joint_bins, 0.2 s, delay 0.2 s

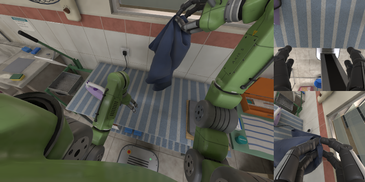R joints -1 18 85 60 92 -130 66, 562 -21 1467, 58 69 -44, 65 -7 75, 0, tips 17 -4 146, 18 10 145, -18 9 148, -18 -7 147. L joints -5 -60 95 82 109 161 -156, 349 172 1041, 0 0 -100, 0 -100 0, 126, tips 18 74 147, 18 -74 147, -18 -74 147, -18 74 147. Torso joints 801. Base. Camera 101 20 1635, 53 15 -83, 27 -96 0

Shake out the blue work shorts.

128 128 128 128 128 128 128 0 128 128 128 128 128 128 128 128 128 128 128 128 128 128 128 128 128 128 128 255 128 128 128 128 128 128 128 128 128 128 128 128 128 128 128 128
